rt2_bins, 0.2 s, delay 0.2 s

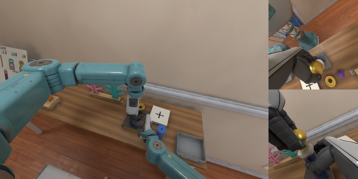R 457 132 866, 31 87 -37, 94 -34 0, 35, tips 17 23 124, 22 73 125, 5 73 125. L 455 137 959, 59 13 -80, 78 16 60, 42, tips 15 -19 124, 22 -77 126, 4 -76 125. Base. Camera 126 25 1422, 67 22 -71, 31 -95 0

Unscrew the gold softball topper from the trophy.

0 128 128 128 128 128 128 202 128 128 128 128 128 128 128 128 128 129 127 128 127 128 219 188 128 131 130 128 126 129 128 128 128 128 128 128
